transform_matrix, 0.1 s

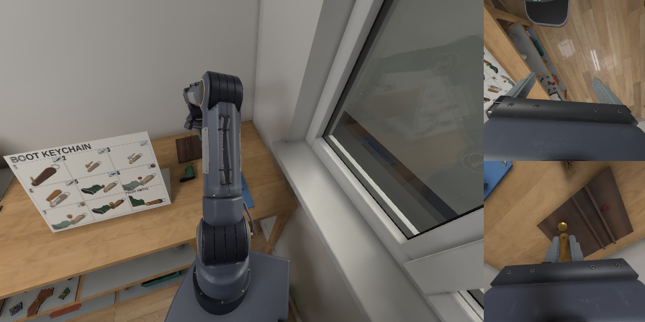R 303 -666 84, 0 -1 -100, 100 -3 0, 18. L 392 212 452, 0 0 -100, 0 100 0, 110. Base. Head -77 51. Camera -11 -76 699, 14 -62 -77, -98 -22 0
right matrix: 0.027 1.000 -0.002 0.303 1.000 -0.027 -0.011 -0.666 -0.011 -0.001 -1.000 0.084; gripper: 0.018
left matrix: -1.000 0.000 -0.003 0.392 0.000 1.000 0.001 0.212 0.003 0.001 -1.000 0.452; gripper: 0.110
base: 0.000 0.000 0.000
head: -1.351 0.884

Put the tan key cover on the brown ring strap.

right matrix: -0.087 0.996 -0.004 0.260 0.996 0.087 -0.002 -0.627 -0.002 -0.004 -1.000 0.087; gripper: 0.013
left matrix: -1.000 0.000 -0.001 0.391 0.000 1.000 0.000 0.212 0.001 0.000 -1.000 0.452
base: 0.000 0.000 0.001
head: -1.349 0.883
